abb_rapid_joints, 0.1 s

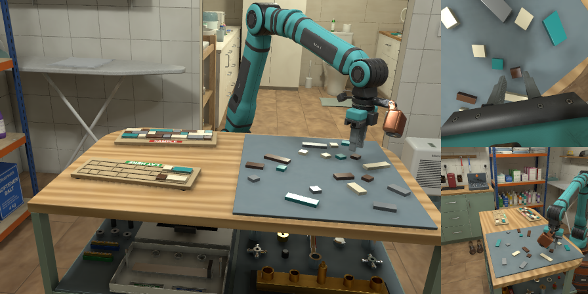R joints -14 13 94 -1 74 -15, 755 172 52, 0 -1 -100, -49 87 -1, 36. Camera 1756 -536 492, -90 25 -37, 26 97 2
MoveAbsJ [-14.0,12.6,93.8,-0.5,73.7,-15.3], vmax, fine, tool0;
g_MoveTo 35.5;

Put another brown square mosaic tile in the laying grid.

MoveAbsJ [-14.3,12.7,94.4,-0.2,72.7,-14.5], vmax, fine, tool0;
